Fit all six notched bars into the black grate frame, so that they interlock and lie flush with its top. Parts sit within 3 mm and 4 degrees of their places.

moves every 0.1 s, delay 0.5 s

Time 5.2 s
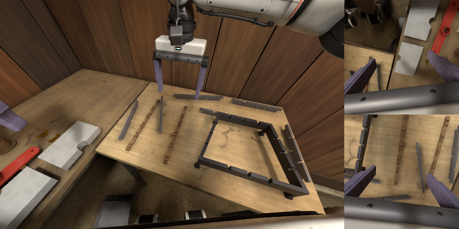C548 R509570338500600499408500538114e573509301 L405549284501600501400501494128e368506222 E496548

R539524507501531500476 L500500500
R539524502500531500500
R540525497500532500500
R540524495500531500500
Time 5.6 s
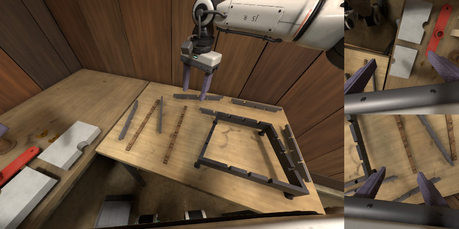C548 R526581350500600499437501577068e582515300 L399550282500600500400500494128e367509219 E496548

R537522493500528500500
R531519493500525500500
R522514495500518499500
R512508497500510499500
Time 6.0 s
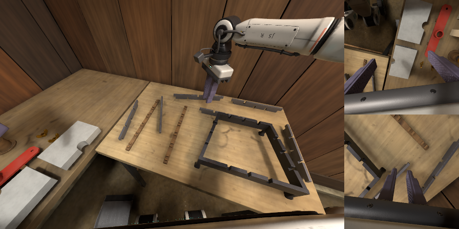C548 R543592353500600500481500598024e593519297 L399550282500600500400500494128e367509219 E496548

R506503498500504500500
R502501499500501500500
hold
hold
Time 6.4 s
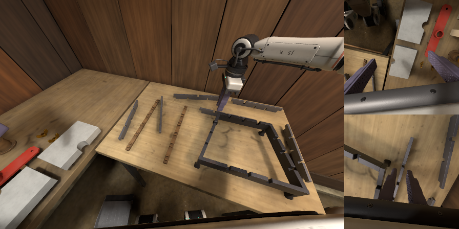C548 R559602350499600500524500597024e604523291 L399550282500600500400500494128e367509219 E496548

R500510500
R500520500e497506504
R500523501e497505503
R500520500e498508503
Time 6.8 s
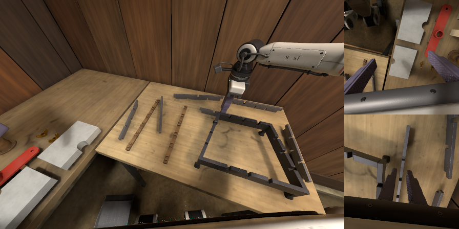C548 R563604349500600500534500594024e607523290 L399550282500600500400500494128e367509219 E496548

R500512500e500507501
Re500501500
hold
R500499500500499500476
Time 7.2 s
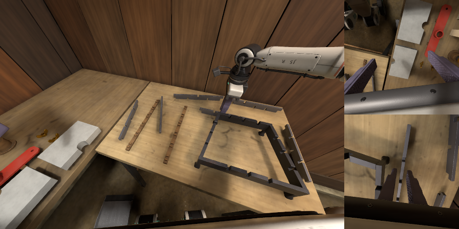C548 R563609349500600500533500594024e606525290 L399550282500600500400500494128e367509219 E496548

hold
hold
hold
hold
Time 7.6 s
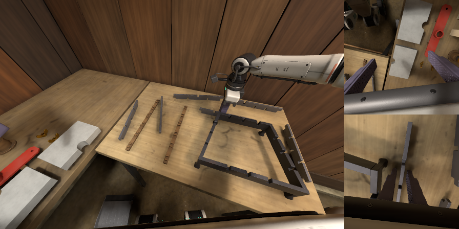C548 R563614350500600500533500594024e606527291 L399550282500600500400500494128e367509219 E496548

hold
hold
hold
R500494500
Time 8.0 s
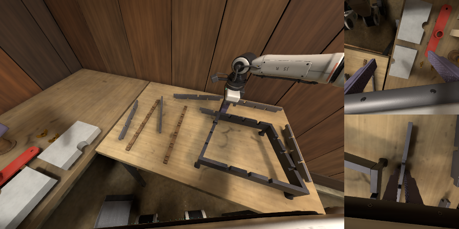C548 R563614350500600500532500595008e606527291 L399550282500600500400500494128e367508219 E496548

R500485500
R498470500
R498457497
R499455486
R499460472
R501473452
R503485436e531494467
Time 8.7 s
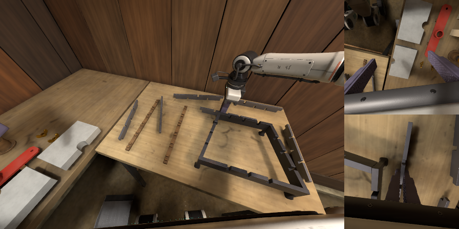C548 R563612349500600500533500595008e606526290 L399550282500600500400500494128e367508219 E496548

R503495429e531499464
R503500432e527504466
R503504448e519508475
R502504468e511506485
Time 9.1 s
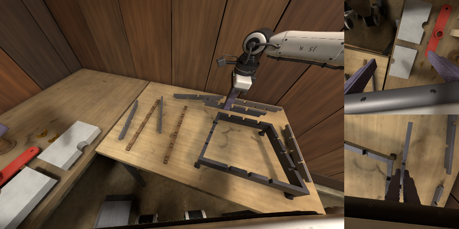C548 R562594343500600501532500595008e610519285 L399550282500600500400500494128e367508219 E496548

R500503485e504502494
hold
hold
hold
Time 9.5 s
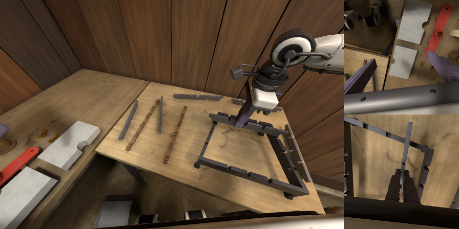C548 R563591314500600501533499595008e624519270 L399550282500600500400500494128e367509219 E496548

R500503499499500499500
R501507499
R501511500500500499500
R501512500500500499500
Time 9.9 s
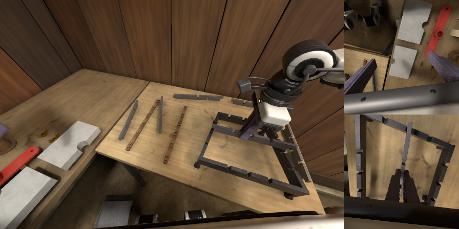C548 R563592306500600500532500595008e627520265 L399550282500600500400500494128e367509219 E496548

R500511499
R500509500500500499500
R499507500
R498504500
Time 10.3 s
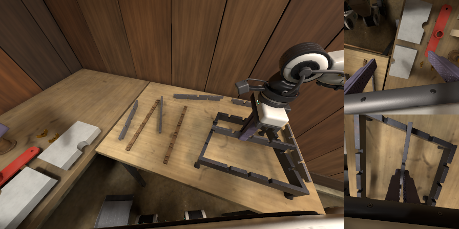C548 R564594306500600499532501595008e627521266 L399550282500600500400500494128e367509219 E496548

R499503501
R500505500500500500500
R500506500500500501500
R501505499
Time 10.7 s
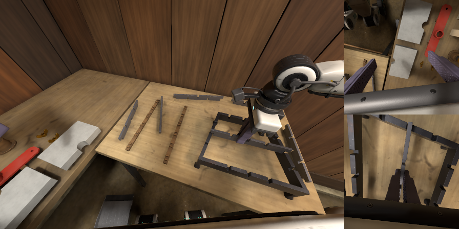C548 R564600306501600499533500595008e626522267 L399550282500600500400500494128e367509219 E496548

hold
hold
hold
R500501500500500500518
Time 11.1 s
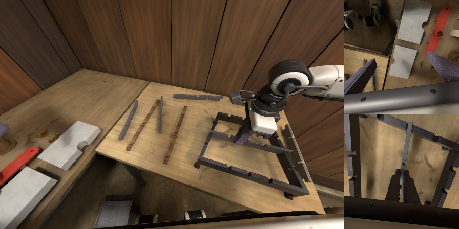C548 R563602306501600499533500595008e626523268 L399550282500600500400500494128e367509219 E496548

hold
hold
hold
hold
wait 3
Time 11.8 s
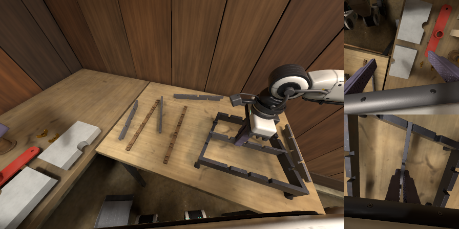C548 R564604306500600500533500595008e627524267 L399550282500600500400500494128e367509219 E496548

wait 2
R500493500
R500486500
R499477500
R496473501500498500500e498489500
R487480504501494500500e491485509
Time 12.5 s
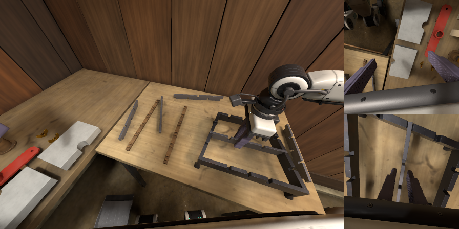C548 R564604306500600500533500595026e627524267 L399550282500600500400500494128e367509219 E496548

R476490507502489499500
R462496512502483499500
R451499516503478500500
R444501517504474500500
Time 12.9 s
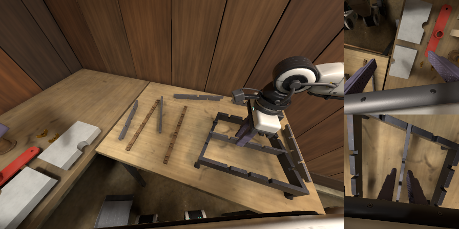C548 R563598306500600500533500595026e627523266 L399550282500600500400500494128e367509219 E496548

R440500517505472501500e454491536
R439500518505472502500e453493531
R439500519504472502500
R438500519504472502500
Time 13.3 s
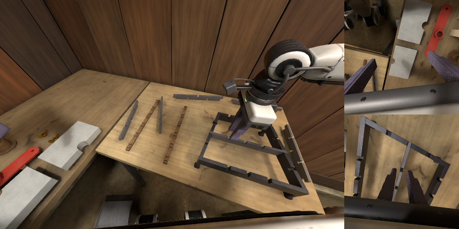C548 R553593309501600502516498599026e620517275 L399550282500600500400500494128e367509219 E496548

R438500518505472503500
R438499518505472504500
R439499518504472504500e456509513
R439500518503473504500e455510510
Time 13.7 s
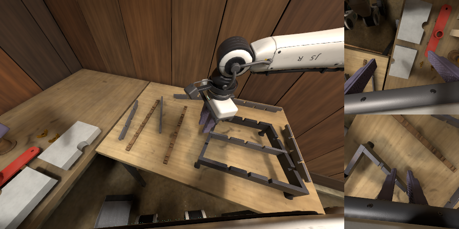C548 R527593317498600508476492597026e600513291 L399550282500600500400500494128e367509219 E496548

R438500518503473505500e455512507
R438502518503472505500
R439505518503472505500
R446515515502476505500
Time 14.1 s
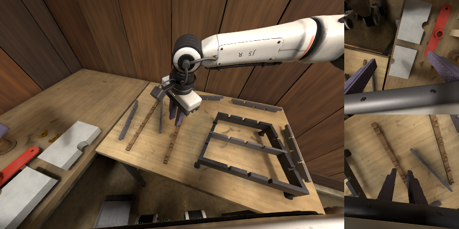C548 R500593325491599512438485577026e579515301 L399550282500600500400500494128e367509219 E496548

R455524513502480504500
R469523510502486503500
R482517507502491502500
R493509505
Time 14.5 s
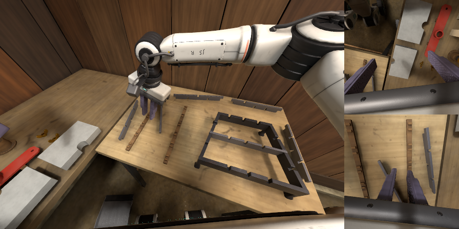C548 R473593332481598509413479544026e557521305 L399550282500600500400500494128e367509219 E496548

hold
R500500501
hold
R500501501
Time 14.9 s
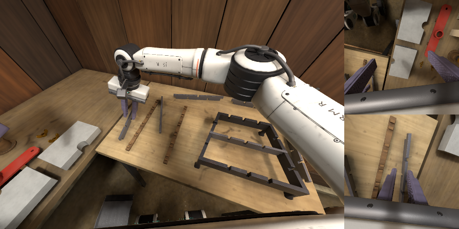C548 R453601337474597503405474515026e538531303 L399550282500600500400500494128e367509219 E496548

R497511501
R494521500
R493525500
R494521501
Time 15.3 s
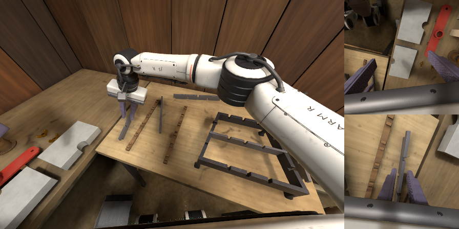C548 R451603338473596503404473512026e536533302 L399550282500600500400500494128e367509219 E496548

R497512501
hold
hold
R500500500500500501474
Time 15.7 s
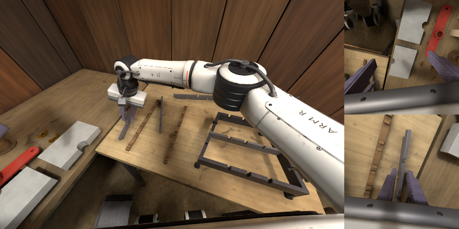C548 R449609339473596503405473512026e534536302 L399550282500600500400500494128e367509219 E496548

hold
hold
hold
hold
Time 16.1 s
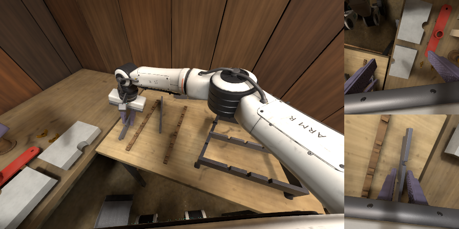C548 R448614339473596503405473512026e531540301 L399550282500600500400500494128e367509219 E496548

hold
hold
hold
R499493500
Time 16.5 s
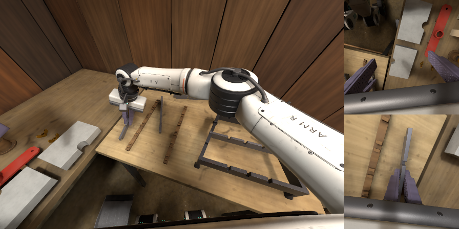C548 R448614339473596503405472512008e532540301 L399550282500600500400500494128e367509219 E496548

R500484500
R506469499500500499500
R514458497
R526455493500501498500
R539461488500502497500
